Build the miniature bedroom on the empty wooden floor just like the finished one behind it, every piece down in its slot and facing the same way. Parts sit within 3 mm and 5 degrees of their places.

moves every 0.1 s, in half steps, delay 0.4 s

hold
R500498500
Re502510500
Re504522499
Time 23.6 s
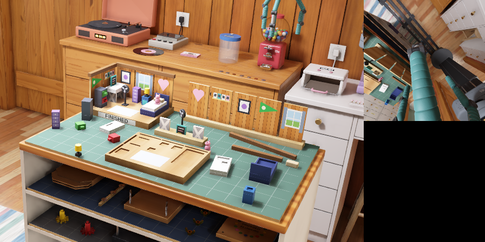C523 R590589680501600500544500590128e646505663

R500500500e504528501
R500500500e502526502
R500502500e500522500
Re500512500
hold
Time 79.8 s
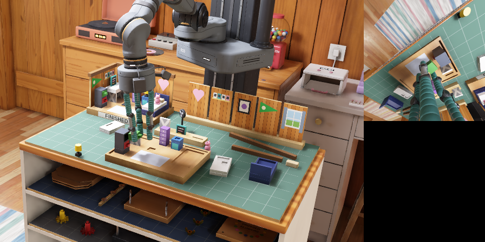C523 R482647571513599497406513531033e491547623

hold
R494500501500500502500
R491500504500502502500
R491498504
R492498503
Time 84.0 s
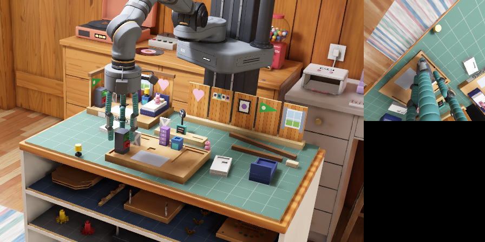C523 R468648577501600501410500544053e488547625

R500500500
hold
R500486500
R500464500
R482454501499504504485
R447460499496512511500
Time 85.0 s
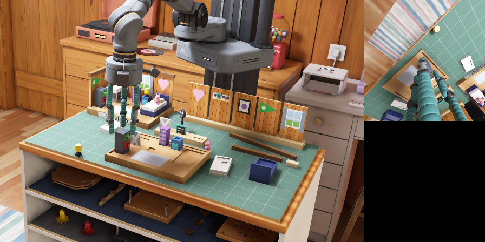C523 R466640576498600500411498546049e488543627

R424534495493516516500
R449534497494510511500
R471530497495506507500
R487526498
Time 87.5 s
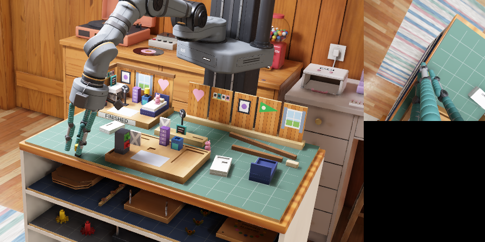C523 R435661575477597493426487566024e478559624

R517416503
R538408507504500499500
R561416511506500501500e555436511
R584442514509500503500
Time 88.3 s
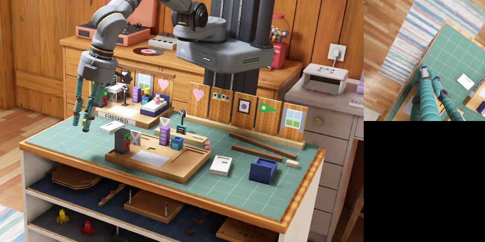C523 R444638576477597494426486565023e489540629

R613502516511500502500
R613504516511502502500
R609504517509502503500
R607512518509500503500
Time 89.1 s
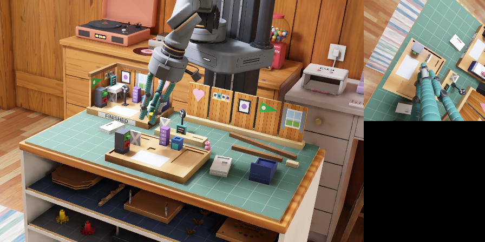C523 R492636584472596507427474564023e521531627

R508526501
R502514500500500500500
hold
hold
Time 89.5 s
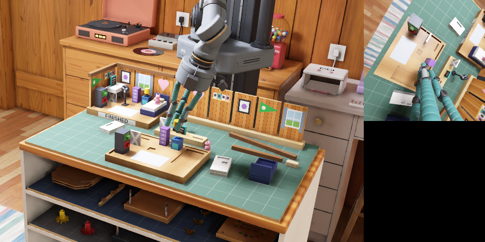C523 R506643586471595511428470562023e528535623

hold
hold
R500504502500506502500
R500508502501512504500
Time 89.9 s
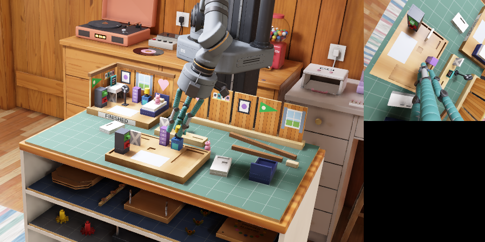C523 R507646586471595511428470562023e528536622

R500508500500510502500
R500506500
R500504498
hold
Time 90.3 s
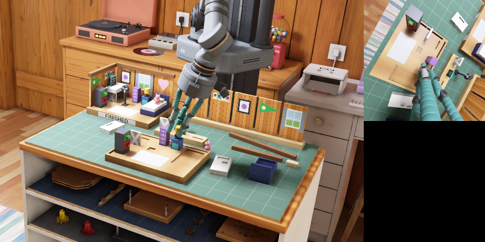C523 R507646586470595513431469565023e529537621

R501500496
R501500496498500500500
R500502500494498499500
R498502502487498496500
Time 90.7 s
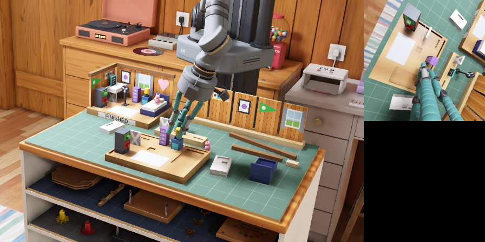C523 R507647586470595513432469567023e529538621

R499502504485498495500
R499502506485500495500
R499502504487500494500
R499502504489500494500
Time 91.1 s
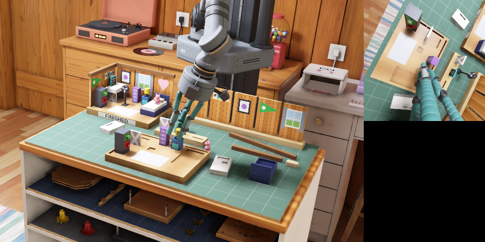C523 R507648586471595508431473567023e528536622

R499504504489500496500
R499504504491500497500
R498504502
hold
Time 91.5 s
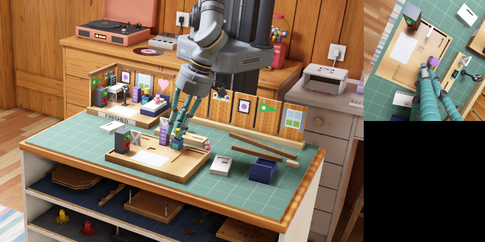C523 R507648587475597498430483569023e526531627

hold
R500504500500500500510
hold
hold
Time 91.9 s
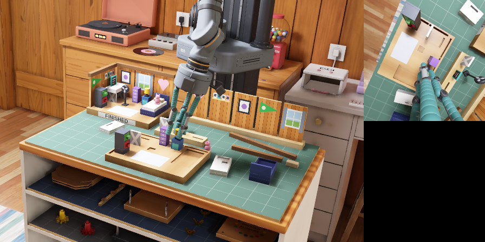C523 R506648587476597494430487570023e525530628

hold
R500494500
R500484500
R500466500
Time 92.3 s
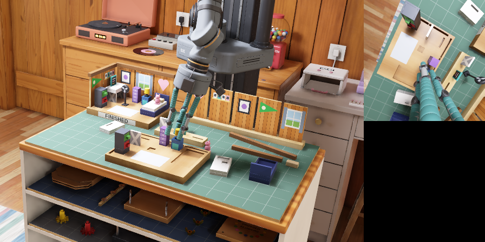C523 R506649587477597494430487570033e525530628

R500446502
R515442495502482502540
R542454484503450506540
R564474474505426507540
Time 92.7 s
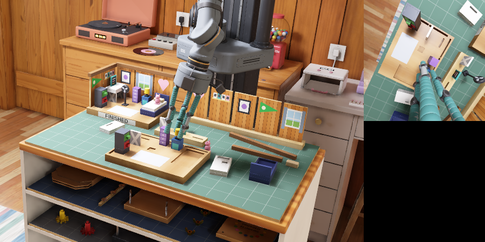C523 R506645587476597494430487570033e525528630

R576494470507416507540
R576508470509414506540
R572514473509412505540
R574514473509412505500
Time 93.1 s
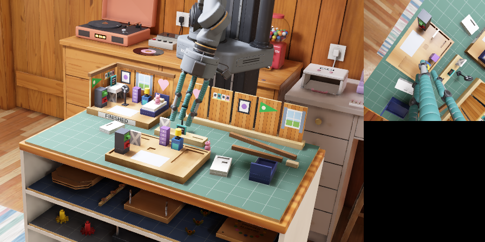C523 R514635584477596488412484544047e529523636

R576514472511414504500
R576514472513412504500
R575514474514412501500
R575514474516414501500
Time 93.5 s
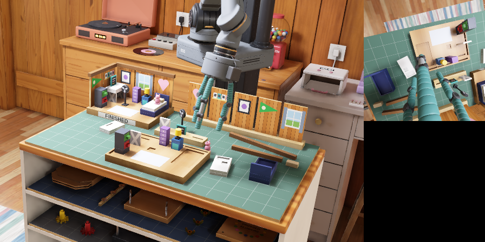C523 R531638578483597481404479480083e536525634

R575514474516414501500
R577516474516412499500
R575520474518414499500
R565524478518424499500
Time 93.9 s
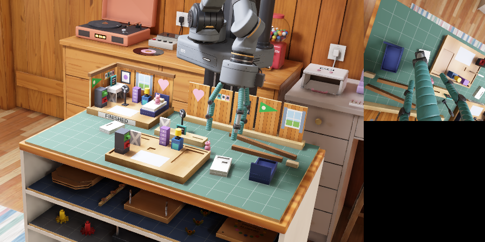C523 R547641572492598484437483424096e540530629

R550526483514440500500
R534524488508460499500
R519522493504478499500
R508516497500490500500
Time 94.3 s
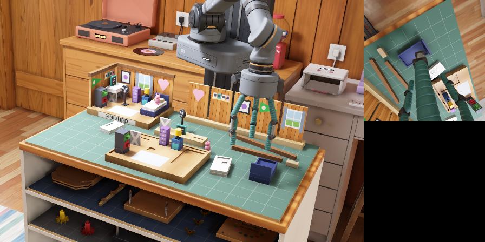C523 R563645567499600496494496400096e547543620

R502508498
hold
hold
hold
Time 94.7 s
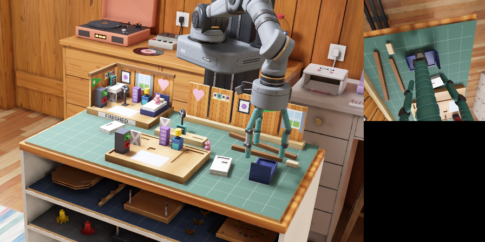C523 R568650566500600501515501401096e551551616

hold
R500508500
R500518500
R500530500
R500536500
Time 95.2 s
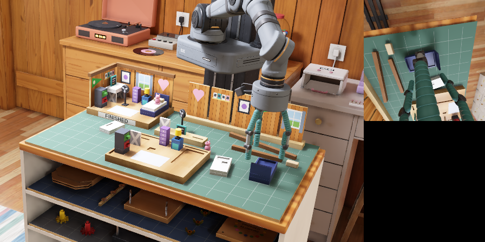C523 R568650566500600500515500401096e551550616

R500540500
R500538500500500500500
R500530500
R500522498500500500481
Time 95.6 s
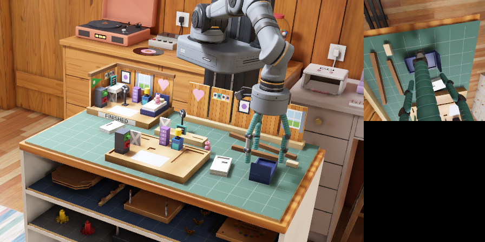C523 R568655566500600500515500401096e551554615

R500512498
R502506500
hold
hold
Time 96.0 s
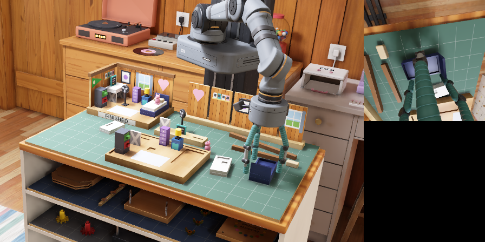C523 R568662566500600501515501401096e552558613

R500500500
R500498500500500500493
R498488500500504500504
R494476501500512500500
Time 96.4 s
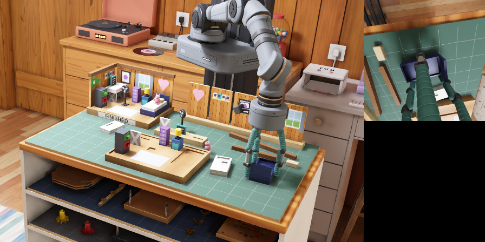C523 R568663566500600501515501401082e552558613

R480468502500536500500
R466468504502562500500
R456474506502580500500
R453480508502586502500
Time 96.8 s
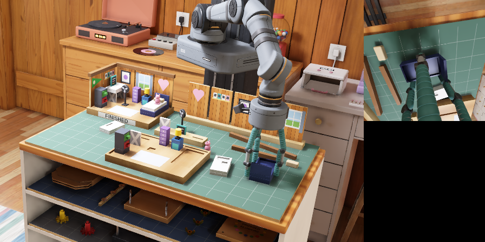C523 R568662566500600501512501401082e551556614

R455484508500586502500
R454486506500588502500
R454490506500588502500
R454492506502588502500
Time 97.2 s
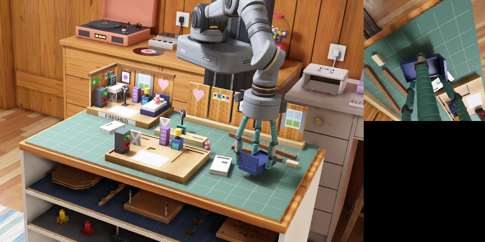C523 R560656567500600501464501407082e546551615

R452492506500588502500
R455490508501588504500
R455490508501588504500
R454490506499588504500e485484505
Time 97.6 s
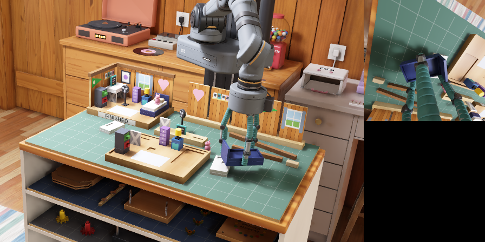C523 R550653568499600502415500448082e540547616

R454492506498588502500e484486503
R455492508499588504500
R454494506499588504500
R454498506499588504500
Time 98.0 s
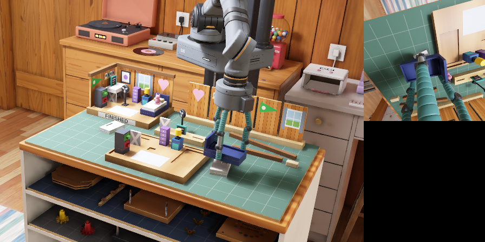C523 R540651570498600503401498513082e536544617

R455504508501586504500
R457508508499584504500
R462516505499572504500
R472522503498556502500
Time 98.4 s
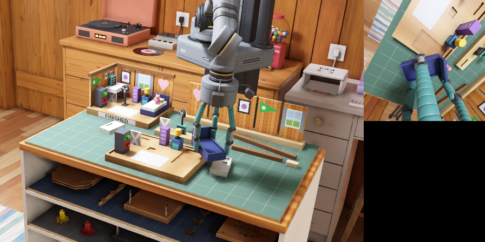C523 R530650571498600503430496572082e531542618

R482524501498534502500
R492522501498514502500
R498514500500504500500
hold
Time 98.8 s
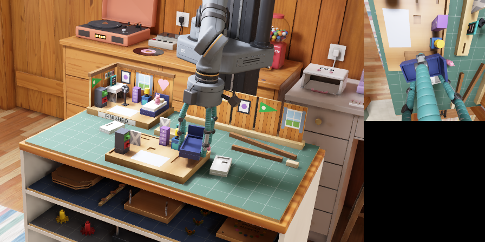C523 R521652572497600505481495598082e527544617

hold
hold
hold
R502502502
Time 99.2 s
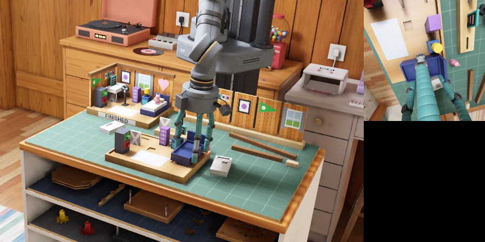C523 R520656573497600504492495600082e527545616

R502504502500502500500
R502506502
R500506500
R500504498
hold
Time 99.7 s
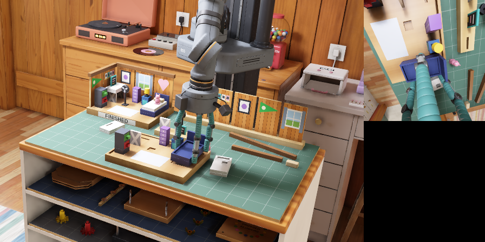C523 R520657573497600504492495600082e527546616

R502500498
R501500496
R502502498498500500500
R500502498496500499500
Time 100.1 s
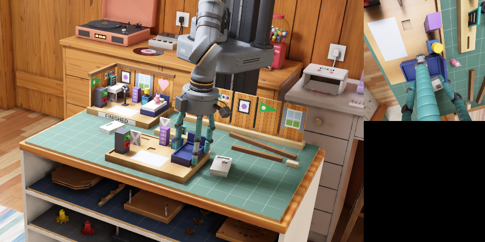C523 R520658573497600504493495600082e527546615

R500504498495500497500
R500506500495500497500
R500506500
R500504500500500498500
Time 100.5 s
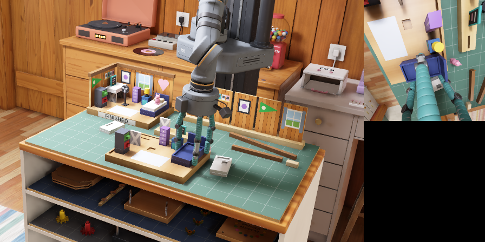C523 R520658572497600503493496600082e527546616

hold
R500502500
hold
hold
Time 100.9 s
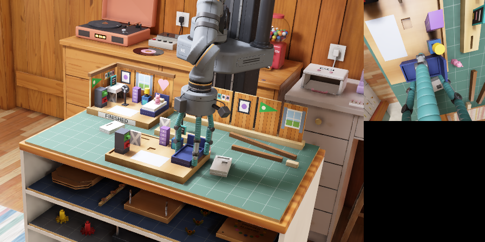C523 R520659572499600501493499600082e526545616

R500502500500500500510
R500502500500500500509
hold
hold
hold
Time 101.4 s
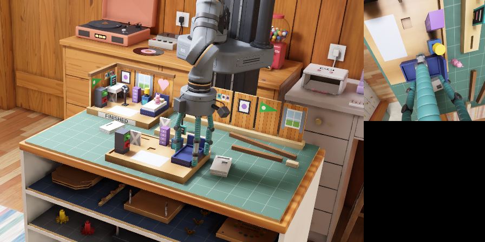C523 R520659572500600501493499600082e525545616

hold
R500494500
R500480500
R500456500
R500430502
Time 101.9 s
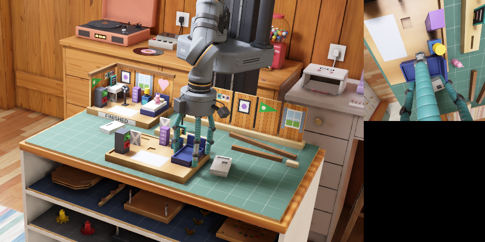C523 R520659572500600501493499600091e525545616

R520434498500496500493
R558466494500486500500
R585504489502480500500
R591532488502478500500
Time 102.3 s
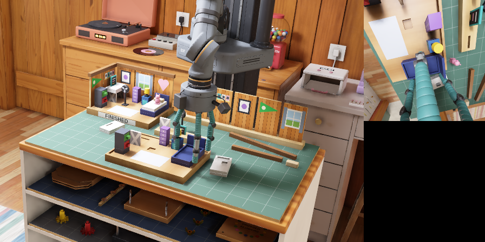C523 R520653572500600501493499600091e526540619

R576544491500480500500
R552542493498486500500
R530534495498492498500
R516526497
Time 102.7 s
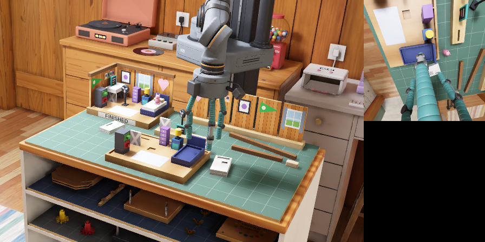C523 R533647571500600501482499598084e535540619

R506518499
R502508500500500500500
hold
hold
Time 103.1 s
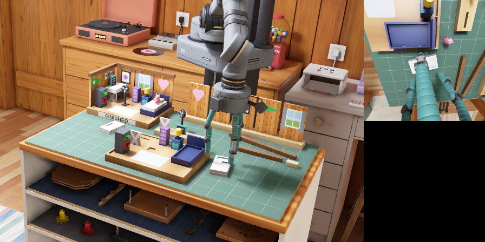C523 R543656570500600500473500596084e540545616

hold
hold
R498508500
R498518500
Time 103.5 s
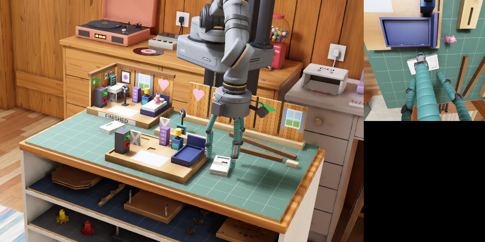C523 R544658570500600500473500596084e540546615

R500524498
R500522498500500500482
R500514500
R500506500
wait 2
